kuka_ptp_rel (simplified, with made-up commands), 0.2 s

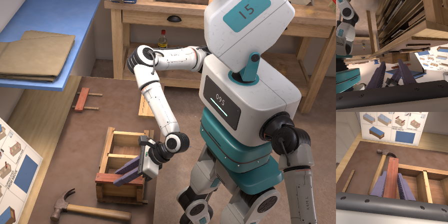R joints 110 -5 -114 96 -109 90 132, 510 -11 978, 62 -33 -71, -50 -87 -3, 34. L joints 30 56 -31 67 134 -91 83, 453 279 923, 0 -96 -29, 100 0 0, 42. Torso joints 371. Base. Camera 782 727 1974, -39 -64 -66, -88 47 6

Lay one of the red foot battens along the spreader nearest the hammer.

R: PTP_REL {A1 -0.91, A2 -0.07, A3 -0.83, A4 0.25, A5 -0.87, A6 -0.40, A7 0.87}
R: GRIP(0.0)
